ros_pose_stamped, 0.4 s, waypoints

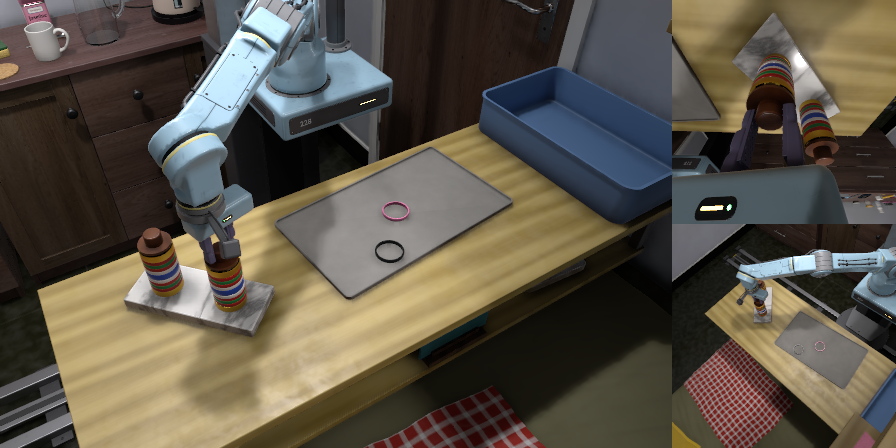R 612 -440 146, 0 0 -100, 26 -97 0, 28. Base. Camera 1245 -585 775, -64 37 -68, 51 86 -2
pose: {position: {x: 0.6115, y: -0.4405, z: 0.1465}, orientation: {x: 0.991, y: 0.132, z: 0.002, w: 0.001}}
gripper: {position: 0.0284}
base: {forward: 0.0000, left: 0.0000, turn_left: 0.000}

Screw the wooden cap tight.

pose: {position: {x: 0.6086, y: -0.4409, z: 0.1445}, orientation: {x: 1.000, y: -0.014, z: 0.002, w: 0.001}}
gripper: {position: 0.0202}
base: {forward: 0.0000, left: -0.0002, turn_left: 0.000}
